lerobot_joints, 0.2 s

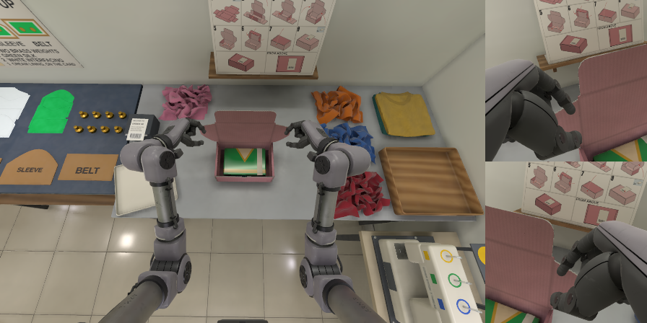R joints 8 -2 120 23 -75 12, 532 -161 1061, 19 51 -84, 98 -1 22, 11, tips 15 28 125, 22 65 125, 5 44 74, -11 40 66, -27 38 59. L joints 10 -5 118 22 -77 10, 538 144 1061, 17 -51 -84, -98 3 -21, 12, tips 15 -28 124, 22 -65 126, 5 -43 74, -11 -40 66, -27 -38 59. Torso joints 567. Base. Head 0 69. Camera 216 0 1654, 36 0 -93, 0 -100 0
{"right_j1.pos": 7.8, "right_j2.pos": -2.2, "right_j3.pos": 119.6, "right_j4.pos": 22.8, "right_j5.pos": -75.5, "right_j6.pos": 11.9, "right_grip.pos": 12, "right_thumb_x.pos": 15.0, "right_thumb_y.pos": 27.8, "right_thumb_z.pos": 124.6, "right_index_x.pos": 22.1, "right_index_y.pos": 64.9, "right_index_z.pos": 125.3, "right_middle_x.pos": 5.0, "right_middle_y.pos": 43.6, "right_middle_z.pos": 74.2, "right_ring_x.pos": -11.3, "right_ring_y.pos": 40.1, "right_ring_z.pos": 65.9, "right_little_x.pos": -27.1, "right_little_y.pos": 37.7, "right_little_z.pos": 59.4, "left_j1.pos": 9.7, "left_j2.pos": -4.8, "left_j3.pos": 117.8, "left_j4.pos": 22.3, "left_j5.pos": -77.1, "left_j6.pos": 9.5, "left_grip.pos": 12, "left_thumb_x.pos": 15.1, "left_thumb_y.pos": -27.6, "left_thumb_z.pos": 124.2, "left_index_x.pos": 22.1, "left_index_y.pos": -65.0, "left_index_z.pos": 125.6, "left_middle_x.pos": 5.0, "left_middle_y.pos": -43.5, "left_middle_z.pos": 74.3, "left_ring_x.pos": -11.3, "left_ring_y.pos": -40.2, "left_ring_z.pos": 66.0, "left_little_x.pos": -27.0, "left_little_y.pos": -37.6, "left_little_z.pos": 59.4, "t1.pos": 567.1, "forward.pos": 0.0, "left.pos": 0.0, "turn_left.pos": 0.0, "pan.pos": 0.0, "tilt.pos": 68.8}

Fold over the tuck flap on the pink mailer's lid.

{"right_j1.pos": 11.4, "right_j2.pos": -0.2, "right_j3.pos": 117.3, "right_j4.pos": 26.7, "right_j5.pos": -75.5, "right_j6.pos": 15.6, "right_grip.pos": 11, "right_thumb_x.pos": 14.4, "right_thumb_y.pos": 27.6, "right_thumb_z.pos": 124.2, "right_index_x.pos": 21.9, "right_index_y.pos": 65.1, "right_index_z.pos": 125.4, "right_middle_x.pos": 5.0, "right_middle_y.pos": 43.7, "right_middle_z.pos": 74.5, "right_ring_x.pos": -11.3, "right_ring_y.pos": 40.2, "right_ring_z.pos": 65.3, "right_little_x.pos": -27.1, "right_little_y.pos": 37.3, "right_little_z.pos": 58.6, "left_j1.pos": 13.1, "left_j2.pos": -3.0, "left_j3.pos": 115.5, "left_j4.pos": 26.1, "left_j5.pos": -76.9, "left_j6.pos": 13.2, "left_grip.pos": 12, "left_thumb_x.pos": 14.4, "left_thumb_y.pos": -27.8, "left_thumb_z.pos": 124.9, "left_index_x.pos": 21.7, "left_index_y.pos": -65.2, "left_index_z.pos": 125.6, "left_middle_x.pos": 5.0, "left_middle_y.pos": -42.7, "left_middle_z.pos": 74.2, "left_ring_x.pos": -11.5, "left_ring_y.pos": -40.2, "left_ring_z.pos": 65.5, "left_little_x.pos": -27.1, "left_little_y.pos": -37.6, "left_little_z.pos": 58.7, "t1.pos": 567.1, "forward.pos": 0.0, "left.pos": -0.1, "turn_left.pos": 0.0, "pan.pos": -0.1, "tilt.pos": 68.8}
